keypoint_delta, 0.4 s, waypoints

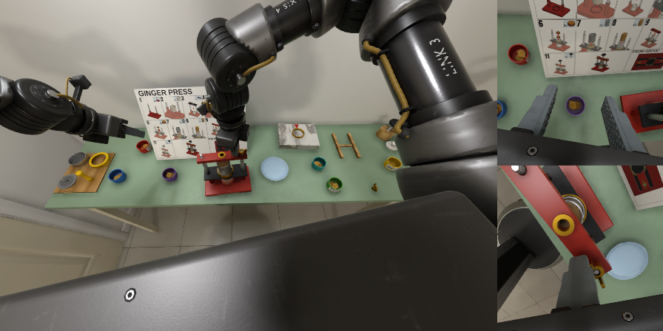R -43 424 313, 1 100 0, 26 0 97, 0. L -352 370 345, 11 85 52, 98 0 -22, 53. Base. Camera 648, 0 85 52, 100 0 0

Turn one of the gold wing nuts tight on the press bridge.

R519501533498500501498500501 L500500501 B500500500
